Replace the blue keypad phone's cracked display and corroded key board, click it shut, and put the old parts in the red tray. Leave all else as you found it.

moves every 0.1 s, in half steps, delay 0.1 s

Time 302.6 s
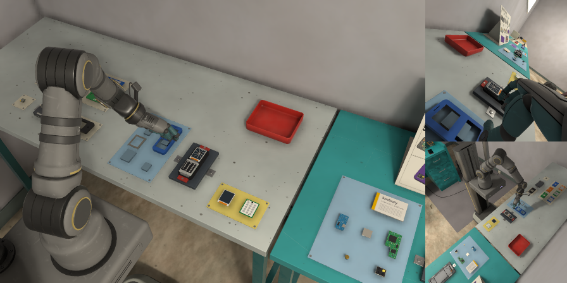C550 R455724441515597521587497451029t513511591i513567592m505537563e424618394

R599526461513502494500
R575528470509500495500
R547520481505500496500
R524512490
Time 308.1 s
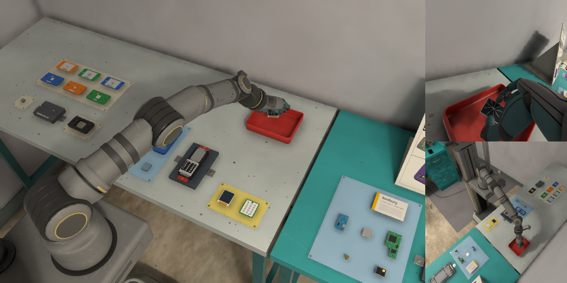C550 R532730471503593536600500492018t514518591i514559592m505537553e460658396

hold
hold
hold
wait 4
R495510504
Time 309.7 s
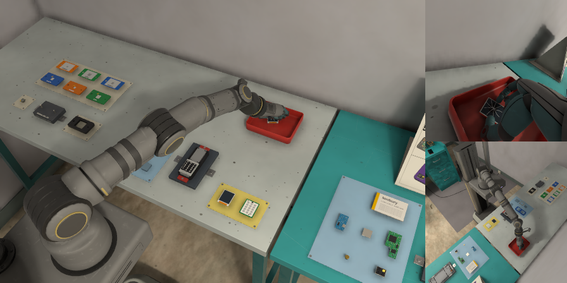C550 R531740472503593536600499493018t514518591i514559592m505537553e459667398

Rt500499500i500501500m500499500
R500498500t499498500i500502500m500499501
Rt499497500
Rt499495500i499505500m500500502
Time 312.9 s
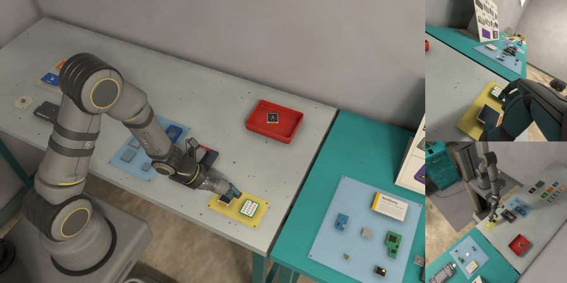C550 R492732399519594529586498449029t513511591i513568592m505536562e438615383

R501500502
R501502502
R502510499
R503520497
R503528497498498501500
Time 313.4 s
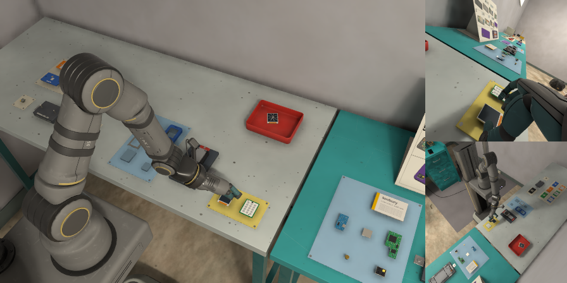C550 R492733399519594529586498449029t513511591i513568592m505536562e439616384

R502530499
R502524499
R502518499t500503500i500497500
R502510499t501506500i501495500
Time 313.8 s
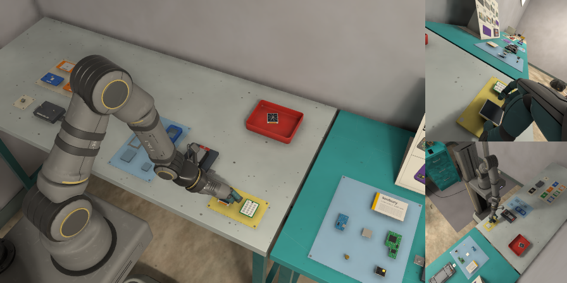C550 R493737399519594528586498450029t513511591i513568592m505536562e442620386

R500506500i501495500
Ri501495500
R500502500i500495500
Ri501495500
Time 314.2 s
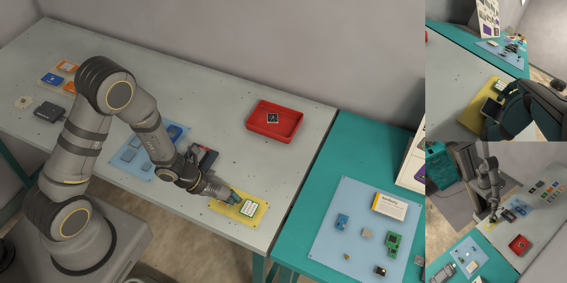C550 R493738399519594528586498450020t514516591i514562592m505536562e443620387

Rt499496500i500495500
Rt499499499i500498499
Rt500503499i500497499m500500499
Rt500505499i500499499m500500497
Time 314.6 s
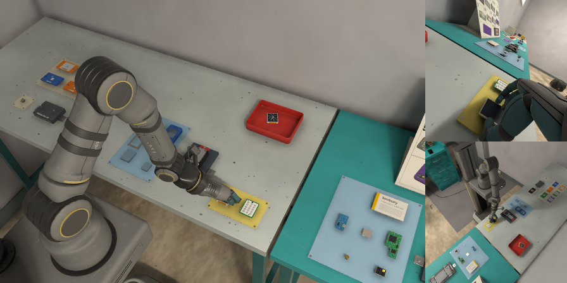C550 R493739399519594528586498450020t513515591i514557592m505536562e443620387

Rt501505499i501497499
R502498499t500505499i501495499m500500497
R502494499t500505499i501493498m500500497
R500488500t500504499i501494498
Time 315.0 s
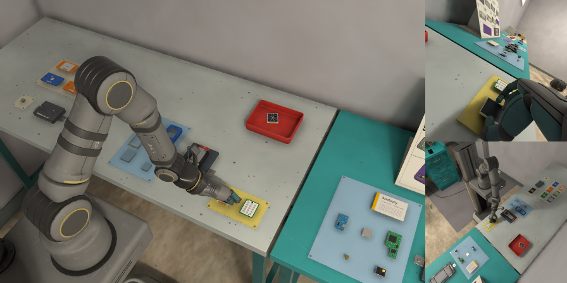C550 R493738399519594528586498450018t514517591i514559592m505536558e442620387

R500482500t500502499i500496499m500500497
R500476500m500501498
R503474501m500501499
R503478501i501495498
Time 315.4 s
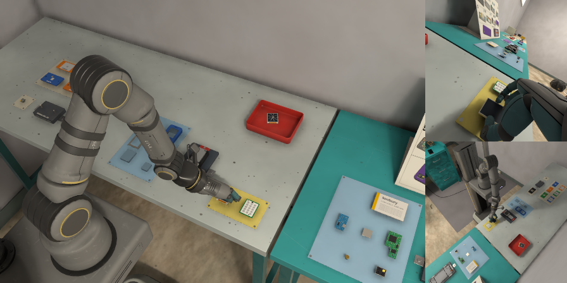C550 R493735399519594528586498450018t514517591i514559592m505537555e440617385

hold
R500494500
hold
hold
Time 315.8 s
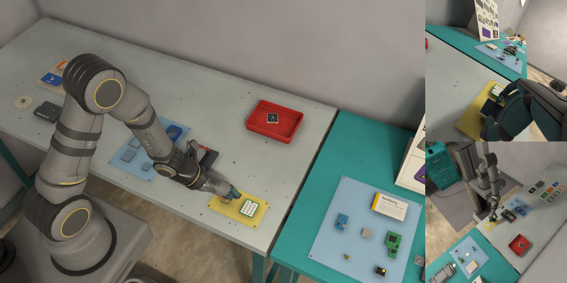C550 R493733399519594528586498450018t514517591i514559592m505537555e439616384

hold
R497490509
R490480522502500499500
R476468543
R463460564504500499500
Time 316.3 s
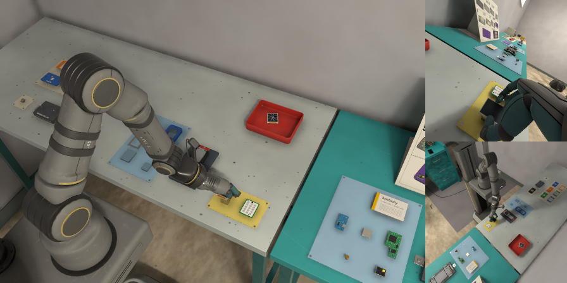C550 R492731401519594528586498450018t514517591i514559592m505537555e436614383

R454460586506498498500
R445468599508498498500
R442480604507498496500
R442494604506498498500
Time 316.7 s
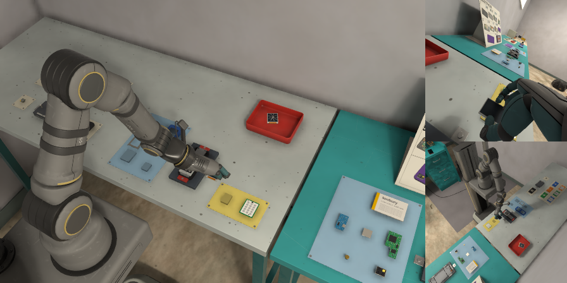C550 R484725415520593532587498450018t514517591i514559592m505537555e430613384

R448506594506498498500
R456518581
R468530558504500499500m500500501
R478536538504500499500
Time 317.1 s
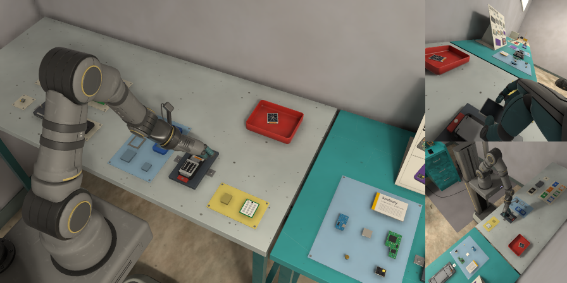C550 R475726431521592534587498451018t514517591i514559592m505537555e428617391

R490534520
R497526509
R501516502
hold
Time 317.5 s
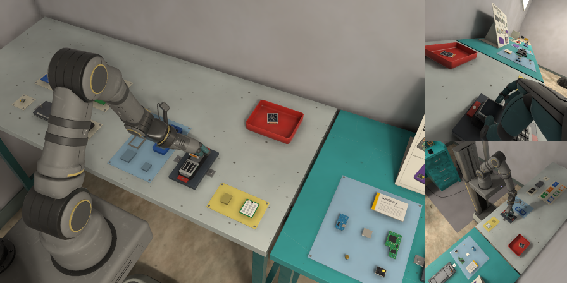C550 R473732435522591536587499451018t514517591i514559592m505537556e429621396

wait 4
R502498499
hold
hold
hold
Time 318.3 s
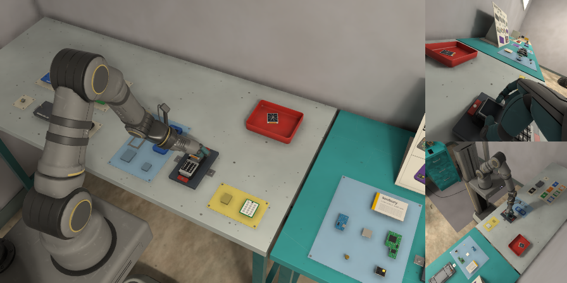C550 R473732435521591536587499451018t514517591i514559592m505537556e429621396

R502502499496500499500
R503504497491498499500
R501508497489498497500
R501508497489498497500
R502510499
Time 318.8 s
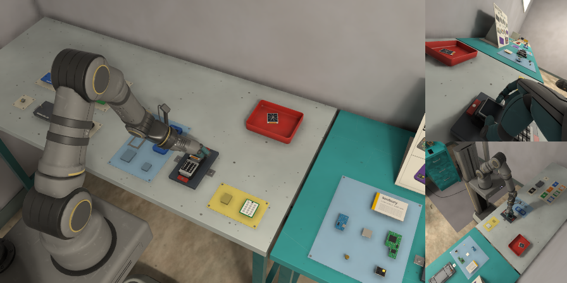C550 R473733434522592532588495452018t514517591i514559592m505537556e429622397

R502510499
R501508502
R499506504
R499504504507500502500
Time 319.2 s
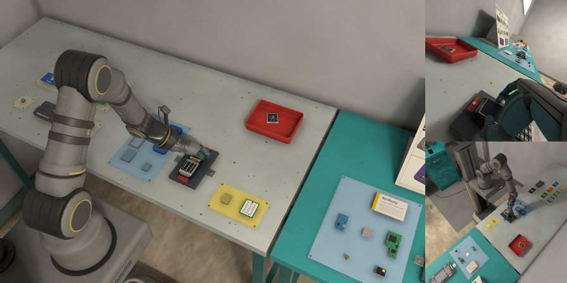C550 R473734434523593529588494452018t515517591i514559592m505537556e429623398

R501504502514500504500t499502499
R501504497t499503499
R503502495507500502500t499502499
R504502499
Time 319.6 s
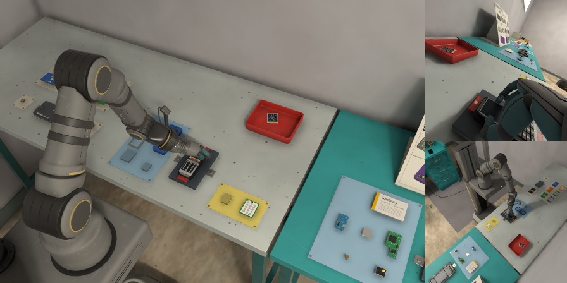C550 R473735435521591535588498452018t515517591i514559592m505537556e429623397

R503502501i500496499
R503500503t500501500i500499500
Rt500499500i500501500
R503498501t500498500
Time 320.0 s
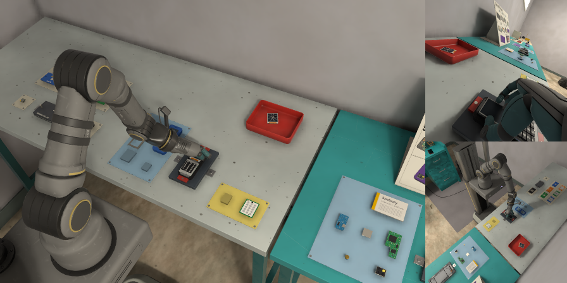C550 R473735435521591535588498452019t514517591i514559592m505537556e429623397

Rt500497500i500502500
Rt500497500i500505500m500500501
Rt499494500i499508500m500499503
Rt499496499m500499504
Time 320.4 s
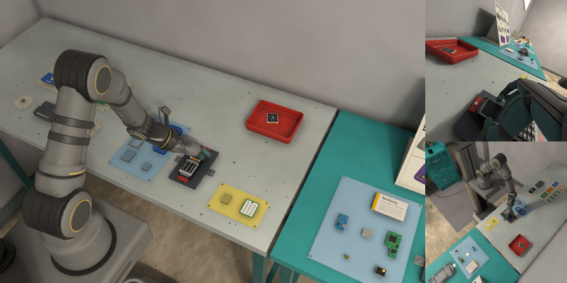C550 R473735435521591535588498452025t514513591i514564592m505537557e429623397

Rt498498499m500500504
Rt499500499m500500503
R500496500i500500499
R500492500m500500501
